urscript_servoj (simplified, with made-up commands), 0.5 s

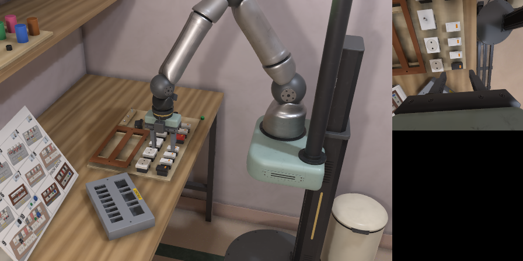R joints -4 28 29 120 -23 37 -41, 419 204 126, 0 0 -100, -100 1 0, 55. Torso joints 529. Base. Camera 23 1431 996, 19 -83 -53, -97 -24 2
servoj([-0.0694, 0.4928, 0.5044, 2.1008, -0.3954, 0.6413, -0.7129])
rq_move(128)
set_torso([0.529])
set_base([0.000, 0.000, 0.0000])

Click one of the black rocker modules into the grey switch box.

servoj([-0.0887, 0.5138, 0.4949, 2.0937, -0.4105, 0.6303, -0.7001])
set_base([0.000, 0.000, 0.0001])
